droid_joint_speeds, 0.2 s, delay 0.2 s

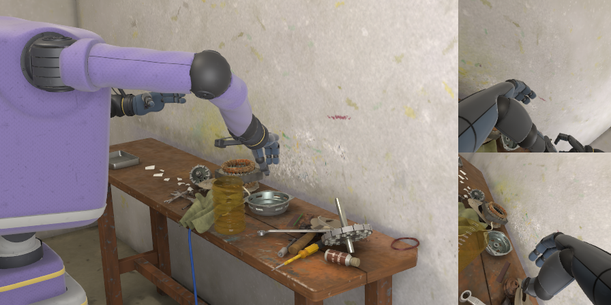R joints 95 48 -121 96 5 -18 83, 601 -228 817, 31 7 -95, 79 54 30, 31, tips 16 17 105, 26 63 106, 7 63 106. L joints 13 20 -3 105 94 -43 24, 522 163 937, 7 -100 2, -100 -7 -3, 83, tips 17 11 104, 26 -92 107, 7 -92 107. Torso joints 294. Camera -434 -1761 1369, 50 83 -27, 85 -53 -6

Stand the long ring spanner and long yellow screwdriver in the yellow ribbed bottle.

[-0.51, 0.18, 0.76, 0.08, 0.61, -0.15, -1.03, 0.63, 0.000, 0.000, 0.000, 0.000, 0.000, 0.000, 0.000, 0.000, 0.000, -0.03, 0.00, 0.01, 0.05, 0.05, 0.02, -0.09, 0.00, 0.000, 0.000, 0.000, 0.000, 0.000, 0.000, 0.000, 0.000, 0.000, -0.089]
